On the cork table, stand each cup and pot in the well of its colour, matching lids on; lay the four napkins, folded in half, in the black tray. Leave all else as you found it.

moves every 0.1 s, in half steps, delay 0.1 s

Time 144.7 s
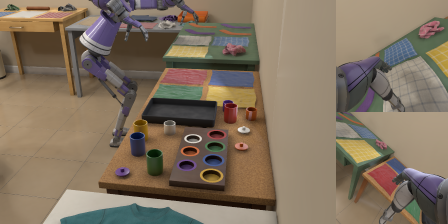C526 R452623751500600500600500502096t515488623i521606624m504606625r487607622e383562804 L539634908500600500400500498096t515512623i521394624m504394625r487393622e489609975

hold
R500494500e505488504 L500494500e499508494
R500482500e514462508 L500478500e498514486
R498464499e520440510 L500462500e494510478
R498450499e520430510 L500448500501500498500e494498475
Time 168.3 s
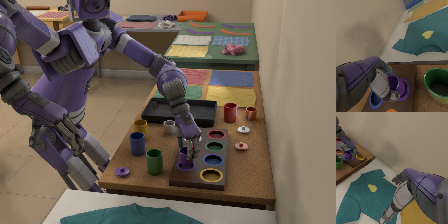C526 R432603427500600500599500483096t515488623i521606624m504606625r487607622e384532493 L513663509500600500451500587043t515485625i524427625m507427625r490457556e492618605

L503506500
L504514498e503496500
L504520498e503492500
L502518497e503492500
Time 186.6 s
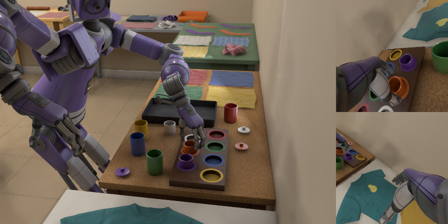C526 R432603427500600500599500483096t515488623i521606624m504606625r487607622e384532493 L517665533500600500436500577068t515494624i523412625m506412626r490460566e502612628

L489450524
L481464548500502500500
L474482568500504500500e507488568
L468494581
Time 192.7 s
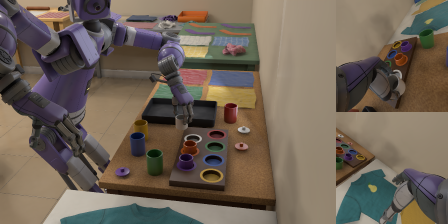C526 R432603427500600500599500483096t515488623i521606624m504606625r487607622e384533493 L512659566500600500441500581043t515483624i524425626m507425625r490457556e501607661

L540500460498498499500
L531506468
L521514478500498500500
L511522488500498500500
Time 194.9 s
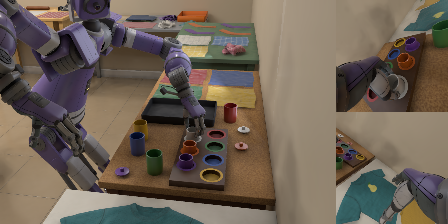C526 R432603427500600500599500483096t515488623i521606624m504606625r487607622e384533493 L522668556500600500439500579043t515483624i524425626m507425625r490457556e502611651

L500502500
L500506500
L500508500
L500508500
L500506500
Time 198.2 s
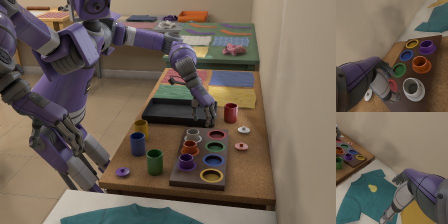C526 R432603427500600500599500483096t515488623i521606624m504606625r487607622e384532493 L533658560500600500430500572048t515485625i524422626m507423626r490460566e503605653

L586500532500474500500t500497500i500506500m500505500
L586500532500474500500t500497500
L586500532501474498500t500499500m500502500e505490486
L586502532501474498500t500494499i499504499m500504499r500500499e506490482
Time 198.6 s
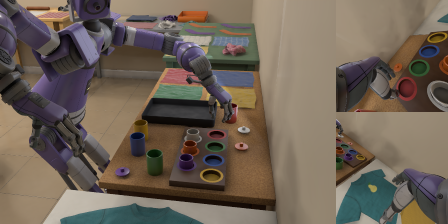C526 R432603427500600500599500483096t515488623i521606624m504606625r487607622e384533493 L551658567499600500418499558035t515479625i524429626m507429626r490460566e503605652

L585510533501476498500t500499500i500501500m500501500r500500501e503498480
L584516535498476499500t500499500r500500501e502502477
L575520533498480499500
L566522532501482498500
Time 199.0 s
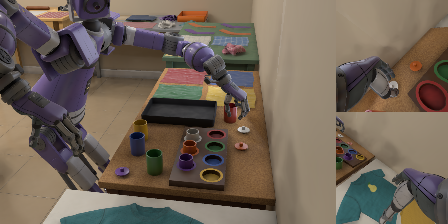C526 R432603427500600500599500483096t515488623i521606624m504606625r487607622e384532493 L569660574499600500410500543031t515477624i524430626m507430625r490460567e504604648

L546526522501488498500r500500499
L528530513501492498500
L512530507
L506522502
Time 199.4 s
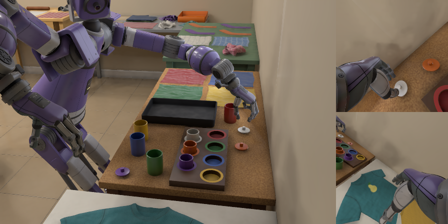C526 R432603427500600500599500483096t515488623i521606624m504606625r487607622e384532493 L577666578500600500406499535031t515477624i524430626m507430625r490460566e504606642

L501512498
hold
hold
hold
L500506500t500499500i500501500m500501500
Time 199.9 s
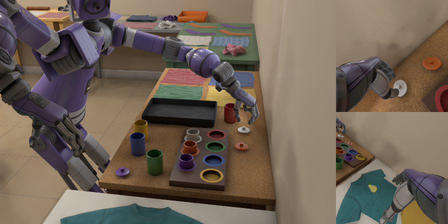C526 R432603427500600500599500483096t515488623i521606624m504606625r487607622e384532493 L578668578500600500406500535032t515477624i524430626m507430625r490460566e504607641

L500514500
L500520500
L501522498t500499500
L500522497
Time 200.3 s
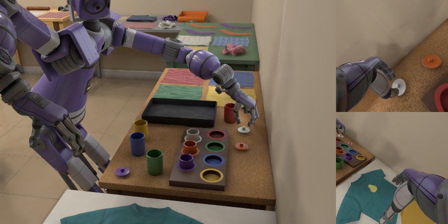C526 R432603427500600500599500483096t515488623i521606624m504606625r487607622e384532493 L578671578500600500406500535030t515476624i524431626m507431625r490460566e504608640

L500522497
L500520497
L500516497
hold
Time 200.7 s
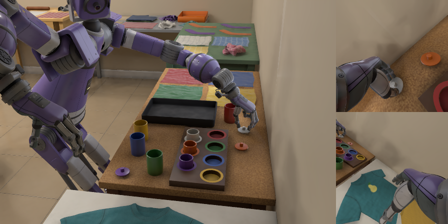C526 R432603427500600500599500483096t515488623i521606624m504606625r487607622e384532493 L577675577500600500406500535029t515475624i524431626m507431625r490460566e503611639

hold
L500500500
Lt500495500i500506500m500505500
hold
Lt500495500i500506500m500505500
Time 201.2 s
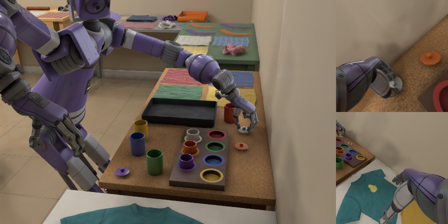C526 R432603427500600500599500483096t515488623i521606624m504606625r487607622e384532493 L578676578500600500406500535025t515473624i524434626m507433626r490460566e503611638

Lt500495500i500506500m500505500
Li500506500m500505500
Lt500495500i500506500m500506500
Lt500495500i500506500m500506500
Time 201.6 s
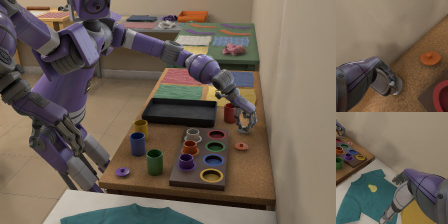C526 R432603427500600500599500483096t515488623i521606624m504606625r487607622e384532493 L578676578500600500406500535012t515468625i524441626m507440626r490460566e503611638

Lt500495500i500506500m500506500
Lt500498499m500501499
Lt500494498i499502499m499503498
Lt500490496i498503498m499505497r500500497
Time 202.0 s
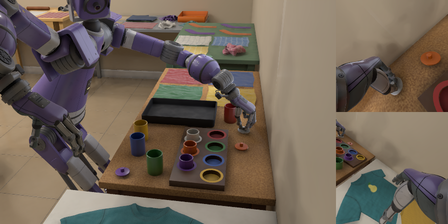C526 R432603427500600500599500483096t515488623i521606624m504606625r487607622e384532493 L578676578500600500406500535007t515466625i524446626m507443626r490460566e503611638

Lt500491497i499502498m499504498
Lt501491497i499504498m500505498r500500497
Lt501492498r500500497
hold
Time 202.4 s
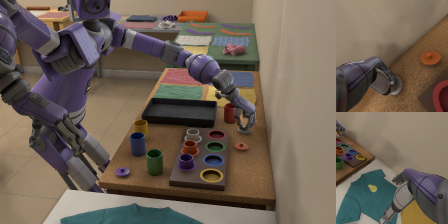C526 R432603427500600500599500483096t515488623i521606624m504606625r487607622e384532493 L577676578500600500406500535005t515465624i524446625m506443625r490460563e503611638

Lr500500497
hold
L500494500i499503499r500499497
L500486500
L500472500
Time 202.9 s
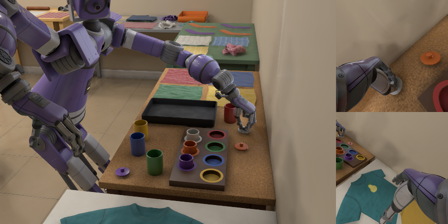C526 R432603427500600500599500483096t515488623i521606624m504606625r487607622e384532493 L577676578500600500406500535005t515465624i524446625m506443625r490460559e503611638

L500462500t500492498r500499499
L492456497498502499500
L480458493499506502500e505476526
L464462488500514500500
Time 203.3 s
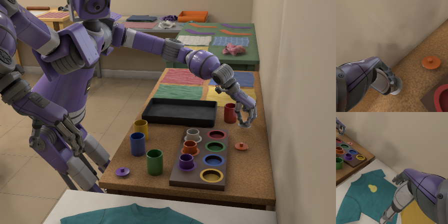C526 R432603427500600500599500483096t515488623i521606624m504606625r487607622e384533493 L576668577501600500407501536005t515465624i523446625m506443626r490458557e504607642

L447466481500520500500
L435472477500522500500m500506498r500499499
L430472473499524502500t500491497i499504499m500506497
L427472473500524503500t500489497m499507497
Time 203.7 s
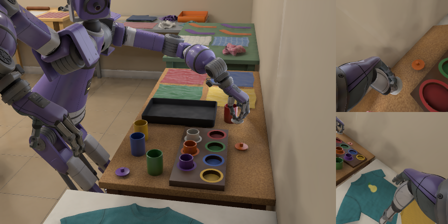C526 R432603427500600500599500483096t515488623i521606624m504606625r487607622e384533493 L567662574501600500411501546005t515465624i523446625m506443626r490458557e504605648

L427474473502524501500t500488496i499505498e499486522
L429478475500524500500e500488517
L432486474499520502500m500507497e499494512
L433492473499518502500t500491497i499504499e499500504
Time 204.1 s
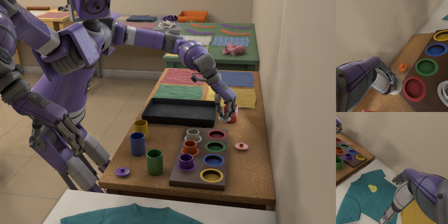C526 R432603427500600500599500483096t515488623i521606624m504606625r487607622e384532493 L552657568501600500421501561004t515464624i523446625m506443626r490457556e504603653

L436496472502516501500t500493497i500503499m500506497
L435500474502516501500
L436500475499516502500t500492498
L436500475499516502500i499502499m500505498
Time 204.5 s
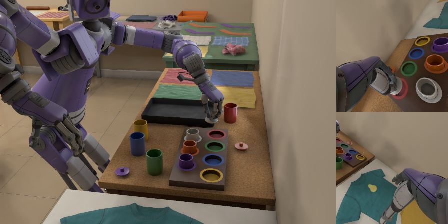C526 R432603427500600500599500483096t515488623i521606624m504606625r487607622e384532493 L539655563501600500429500570005t515465624i524447625m506443625r490457556e503604653

L437500473500514500500
L444502475500514500500
L451506479500512500500e502502491
L465512487500508500500
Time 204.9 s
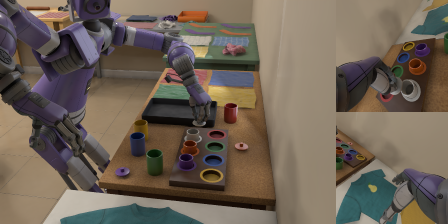C526 R432603427500600500599500483096t515488623i521606624m504606625r487607622e384532493 L526656558500600500436500577005t515465624i524446625m506443626r490457556e503605652

L483518492
L494524498500502503500
L500522500
L500516500500500500500
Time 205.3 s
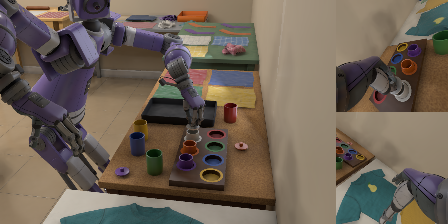C526 R432603427500600500599500483096t515488623i521606624m504606625r487607622e384532493 L521659556500600500439500579005t515465624i524446625m506443626r490457556e503607651

L500508500
hold
hold
L499500502
L499502502
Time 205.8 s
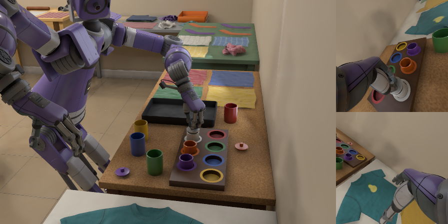C526 R432603427500600500599500483096t515488623i521606624m504606625r487607622e384532493 L521661556500600500439500580005t515465624i524446625m506443626r490457556e503608651

L499504502
L500506500
L500506500
L500506500
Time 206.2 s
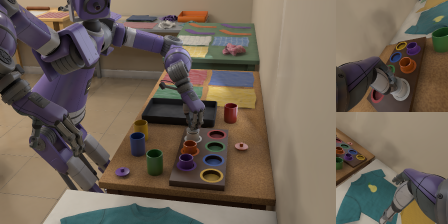C526 R432603427500600500599500483096t515488623i521606624m504606625r487607622e384532493 L521662556500600500439500579005t515465624i524446625m506443626r490457556e503609651

L500506500
L500506500
L500504500
L500504500
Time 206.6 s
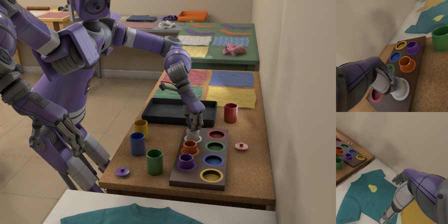C526 R432603427500600500599500483096t515488623i521606624m504606625r487607622e384532493 L521664556500600500439500579005t515465624i524446625m506443626r490457556e502610651

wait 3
L500502500
L500504500
L500506500
L500508500t500491497m500507497
Lt500489496i499503499
Lt500488496i499504499m500508496
